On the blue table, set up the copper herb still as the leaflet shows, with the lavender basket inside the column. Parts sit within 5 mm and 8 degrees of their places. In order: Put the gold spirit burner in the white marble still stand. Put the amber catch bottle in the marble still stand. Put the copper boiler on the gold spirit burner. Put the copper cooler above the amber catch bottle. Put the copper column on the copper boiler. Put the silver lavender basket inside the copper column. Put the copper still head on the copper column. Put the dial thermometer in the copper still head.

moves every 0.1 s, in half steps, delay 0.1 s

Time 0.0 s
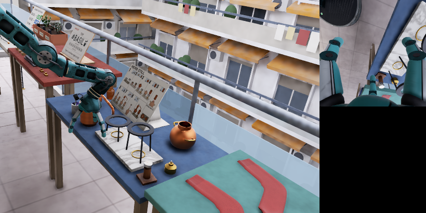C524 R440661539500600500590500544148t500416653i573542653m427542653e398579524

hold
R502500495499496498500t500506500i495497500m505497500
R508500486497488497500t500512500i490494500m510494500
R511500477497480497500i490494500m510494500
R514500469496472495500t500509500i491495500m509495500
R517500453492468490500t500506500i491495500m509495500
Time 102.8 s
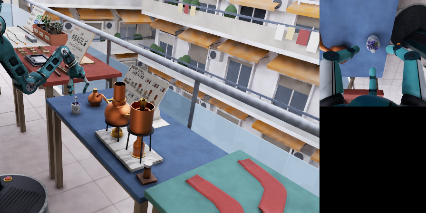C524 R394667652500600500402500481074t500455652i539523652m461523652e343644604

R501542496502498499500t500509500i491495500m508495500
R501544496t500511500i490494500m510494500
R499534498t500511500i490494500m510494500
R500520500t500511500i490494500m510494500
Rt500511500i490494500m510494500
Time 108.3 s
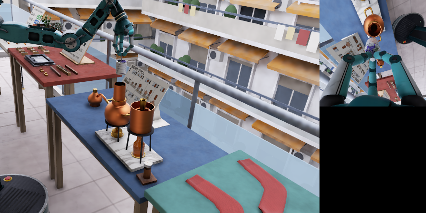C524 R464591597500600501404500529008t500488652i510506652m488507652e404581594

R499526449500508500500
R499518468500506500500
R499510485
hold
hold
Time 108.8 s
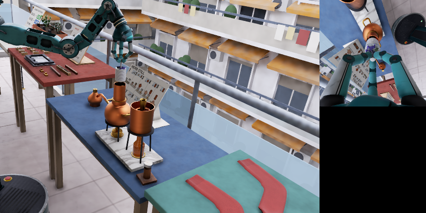C524 R464595592500600500405500533008t500488652i510506652m488507652e404586589

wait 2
R501508497
R501516496501500502500
R501520496
R499522498
R500532500
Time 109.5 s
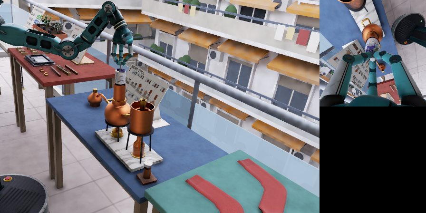C524 R464600591499600501405499533008t500488652i510506652m488507652e403589588

R500542500
R500552500
R500552500
R500554500
R500552500
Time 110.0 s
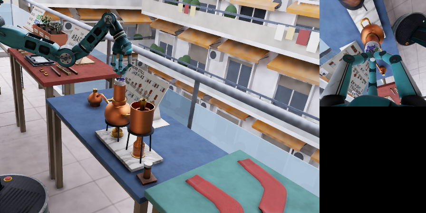C524 R464612591499600501405499533008t500488652i510506652m488507652e400599588

R498546501
R498536501
R500520500
R500508500
R500500500
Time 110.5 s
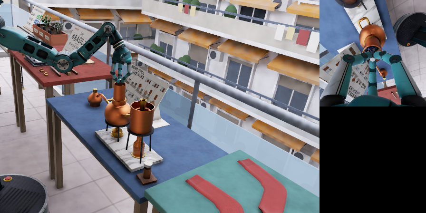C524 R464620591499600501405499533008t500488652i510506652m488507652e397604588

hold
Rt500506497i491495495m509495495
R500498500t500502499i497498498m503498498
R500496500t500499500i501500500m499500500
Rt500499500i501501500m499501500
Rt500498500i501501500m499501500
Rt500498500i502501500m498501500
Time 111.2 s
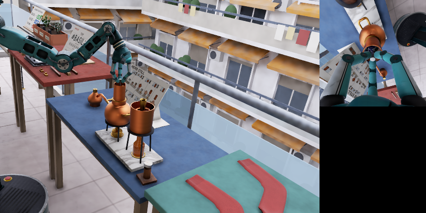C524 R464620591499600501405499533013t500486652i512507653m486508652e398604588

Rt500494500i506503500m495503500
Rt500493500i507504500m494503500
Rt500494500m496502500
hold
R500486500t500496500i504502500m497502500
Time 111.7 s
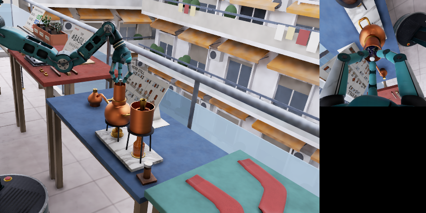C524 R464620591499600501405499533027t500479652i518511653m481511652e398604588

R499464503t500491500i508505500m493504500
R496454523500494500500t500486500i512507500m488507500
R487460558500488500500t500483500i515509500m485509500
R475482584500484500500t500482500i516509500m484509500
R463512592500482500500t500482500i517510500m483510500
